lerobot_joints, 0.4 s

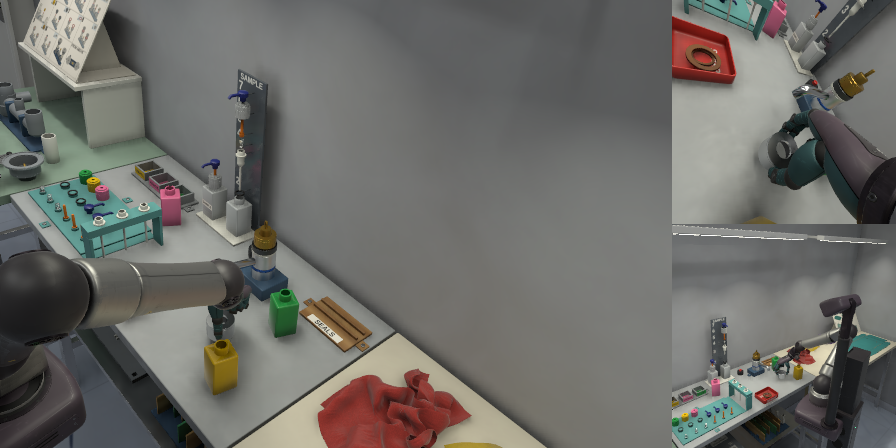R joints 95 43 74 118 -13 32 -58, 424 -136 48, 0 0 -100, 81 59 0, 51, tips 15 14 124, 24 80 125, 6 80 125, -9 40 59, -21 40 53. Torso joints 563. Base. Camera -160 -702 857, 72 41 -55, 56 -82 13
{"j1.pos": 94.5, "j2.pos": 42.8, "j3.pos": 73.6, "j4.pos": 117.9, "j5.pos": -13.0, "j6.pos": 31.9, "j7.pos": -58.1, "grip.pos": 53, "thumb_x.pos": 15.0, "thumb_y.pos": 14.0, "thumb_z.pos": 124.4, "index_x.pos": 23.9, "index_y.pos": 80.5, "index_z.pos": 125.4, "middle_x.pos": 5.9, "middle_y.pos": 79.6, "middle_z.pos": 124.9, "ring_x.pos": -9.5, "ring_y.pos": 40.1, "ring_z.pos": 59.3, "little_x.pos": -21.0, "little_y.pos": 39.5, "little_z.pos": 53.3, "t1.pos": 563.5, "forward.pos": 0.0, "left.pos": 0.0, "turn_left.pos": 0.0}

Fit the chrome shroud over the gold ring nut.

{"j1.pos": 94.9, "j2.pos": 32.1, "j3.pos": 81.1, "j4.pos": 109.5, "j5.pos": -5.5, "j6.pos": 39.8, "j7.pos": -48.3, "grip.pos": 38, "thumb_x.pos": 16.0, "thumb_y.pos": 28.7, "thumb_z.pos": 122.4, "index_x.pos": 23.1, "index_y.pos": 71.9, "index_z.pos": 124.6, "middle_x.pos": 5.9, "middle_y.pos": 72.1, "middle_z.pos": 123.4, "ring_x.pos": -10.4, "ring_y.pos": 41.8, "ring_z.pos": 56.0, "little_x.pos": -20.9, "little_y.pos": 40.5, "little_z.pos": 51.5, "t1.pos": 563.5, "forward.pos": 0.0, "left.pos": 0.0, "turn_left.pos": 0.0}
